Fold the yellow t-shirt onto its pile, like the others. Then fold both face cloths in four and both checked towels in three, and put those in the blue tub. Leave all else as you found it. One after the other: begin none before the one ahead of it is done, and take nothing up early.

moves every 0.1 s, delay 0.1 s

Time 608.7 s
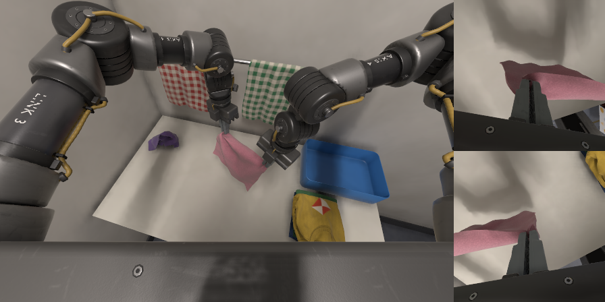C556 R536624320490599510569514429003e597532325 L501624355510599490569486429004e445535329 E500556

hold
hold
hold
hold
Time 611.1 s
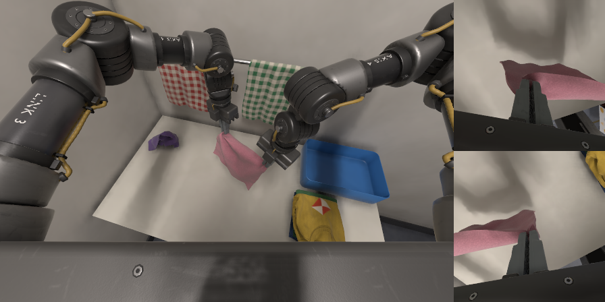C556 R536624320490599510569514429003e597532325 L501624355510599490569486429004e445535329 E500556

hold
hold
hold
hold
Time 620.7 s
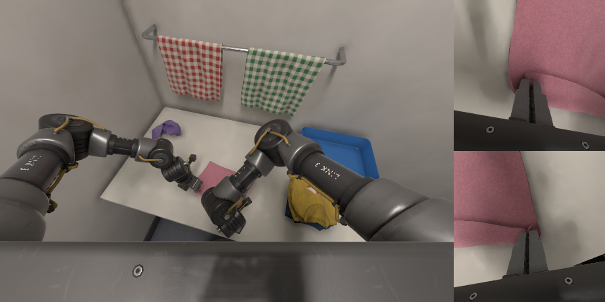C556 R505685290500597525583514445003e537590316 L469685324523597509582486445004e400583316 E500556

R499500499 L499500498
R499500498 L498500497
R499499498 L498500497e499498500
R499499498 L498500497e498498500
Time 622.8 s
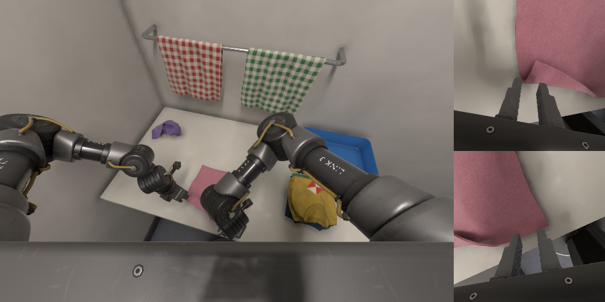C556 R503673282494599514583513445023e538583320 L457673311522597509583487445023e386575311 E500556

R511481504498500500503e503471512 L502481507497500504503
R512483506497500500500e510474512 L504482510497500504500
R514484509497500500500 L505483512496501504500
R515484511497499500500 L506484514496501504500
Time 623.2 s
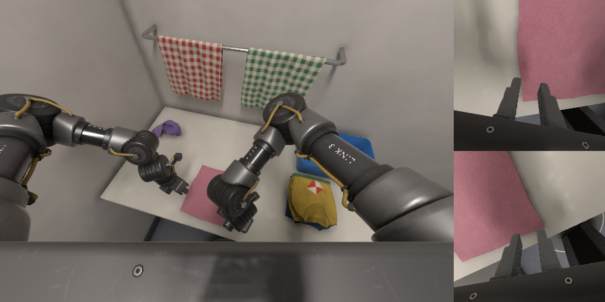C556 R509665285493599511583512445023e543572325 L458665314517599505583489445026e393567317 E500556

R516485513497499499504 L506485516497500505500
R517486515497500499500 L507486519497500505500
R519487517497500500500 L508487521497501504500
R519490518497500500500 L508489520497501503500
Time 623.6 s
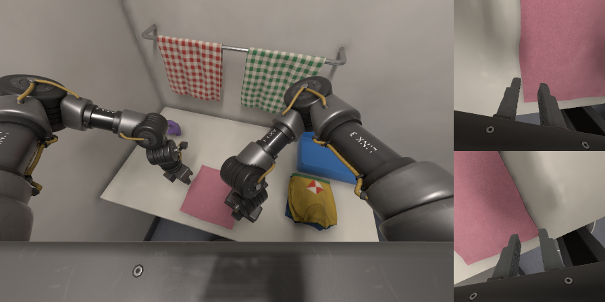C556 R516659292494600507583509445027e556565329 L461659323510599500583491445026e400560322 E500556

R517492516 L507492518497500503503
R513494513499500500500 L506494515498500503500
R509496509499500500500 L505496511
R505498506 L502498506500500501500
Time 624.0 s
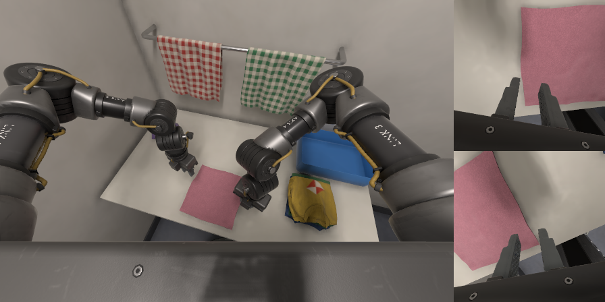C556 R522656297494600504583507445027e567562330 L463656329506600497583493445029e406557325 E500556

hold
L500500500
hold
hold
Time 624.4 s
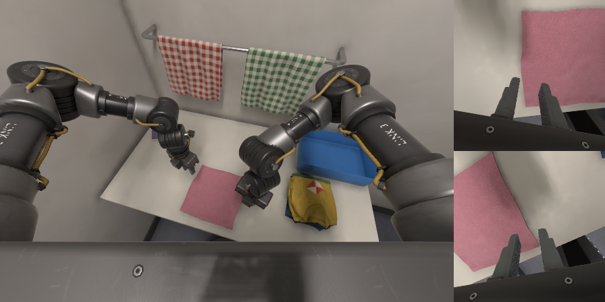C556 R522656298494600504583507445027e569562331 L464656330506600497583493445029e407557325 E500556

hold
R500500500499502500500 L499500499500498500500
R499500501499504500500 L499500499500494500500
R497500503500507500500 L499500498500491501500
R496500504500509500500 L500501497499488501500
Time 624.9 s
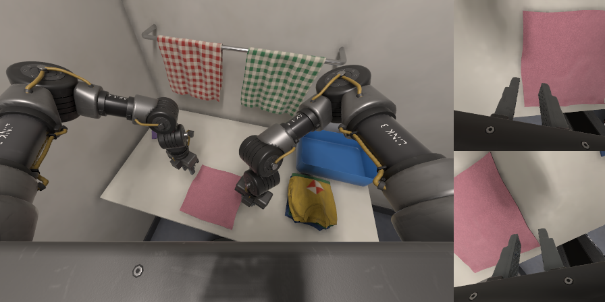C556 R522656298494600504581507441027e569562331 L463656329506600497587493450029e406557325 E500556

R496501504499510500500 L500501497499486500500
R496501505499511499500 L499501498500484500500e500499500
R496502505500512499500 L500501498500484501500
R496502504500512500500 L500502498500484501500
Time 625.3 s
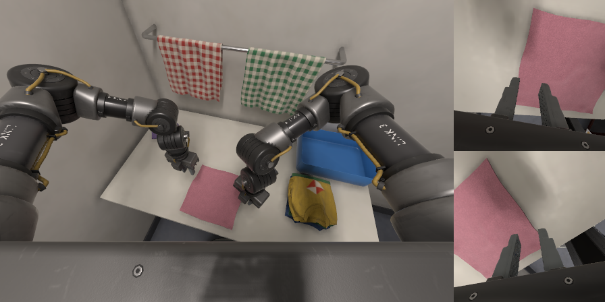C556 R520656301496600503571505429027e567562331 L463656328506600498595494471029e407557325 E500556

R496502504499512500500 L499503497500484501500
R497503504499512500500 L499503497500484501500
R497503504500511500500e497499500 L500503498499484500500
R497504504500511500500 L500503498499484500500
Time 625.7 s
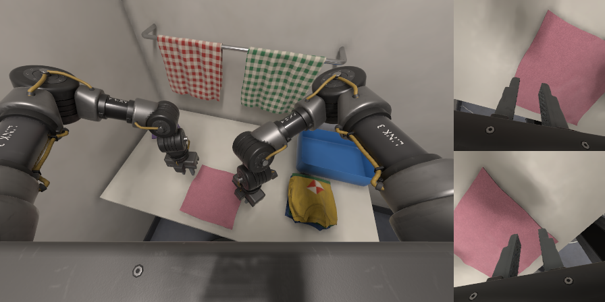C556 R518658302496600503557505418027e566562330 L463658327505600499600495494029e406559325 E500556

R496504504499512500500 L499504498500483501500
R497505503499512500500 L499505498500484501500
R497505503500512500500 L500505498500484501500
R497505502500512500500 L500505498500484501500
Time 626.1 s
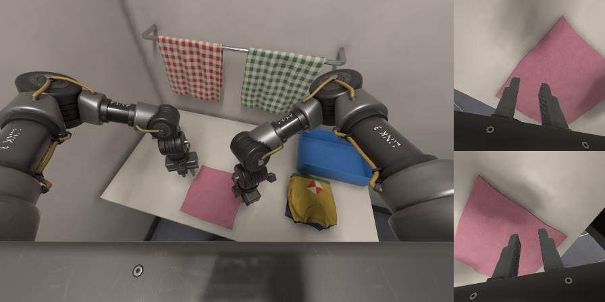C556 R517660304497600503541504409027e565565330 L462660327504600499598496519029e406563324 E500556

R498505502499512500500 L500506498500484501500
R498506503499511500500 L499506498500484500500
R498507503499512500500 L500507498500484500500
R498507502499512499500 L500507499500484501500
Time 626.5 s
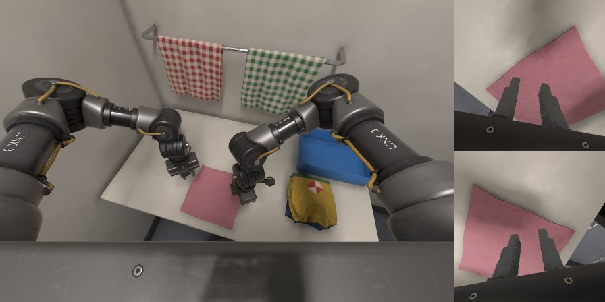C556 R516663305498600502524503403027e565567330 L462663326504600500590497543029e406566324 E500556

R498507502500511499500 L500508499499484501500
R498508502500512500500 L500508499499483501500
R498509502499512500500 L500509498500483501500
R498509502499512500500 L500509499500484500500
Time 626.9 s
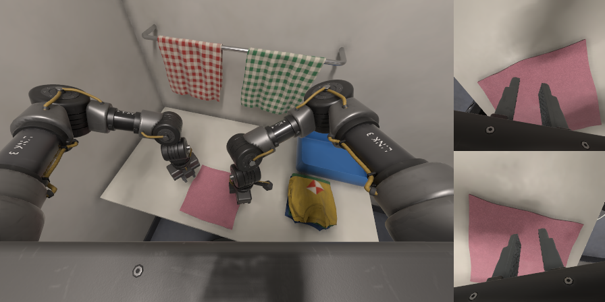C556 R515666306499600502506502400027e565571329 L462666325502600500577499564029e407570323 E500556

R499509501500512500500 L500509499500484500500
R499509501500511500500 L499509499500484501500
R499510501499511500500 L500510499500484501500
R499511501499512500500e499507498 L500511500500484501500
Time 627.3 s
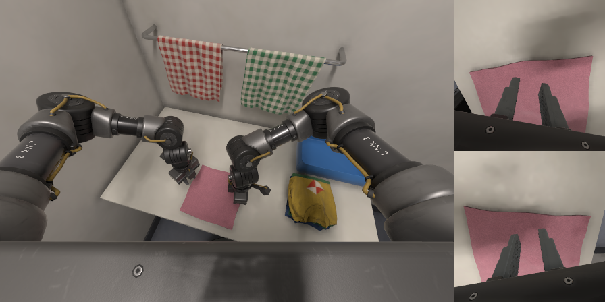C556 R514670307499600501489501401027e565575328 L462670325501600500559499581029e407574322 E500556

R500511500500512500500 L500511500500484501500
R500511500500511500500 L500511500500485500500e503506499
R500514500499509500500 L500514499500487500500e502509498
R500517500500507500500 L500517500500490500500
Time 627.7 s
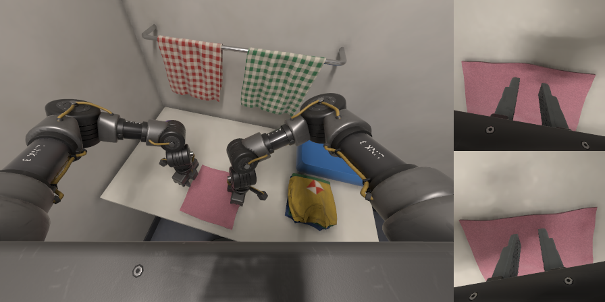C556 R514675307500600500472500404027e565579326 L462675325501600500539500592029e408578321 E500556

R500522500500504500500 L500522500
R500525501 L500525500500499500500
R500523500 L500523499
R500516499 L500516499
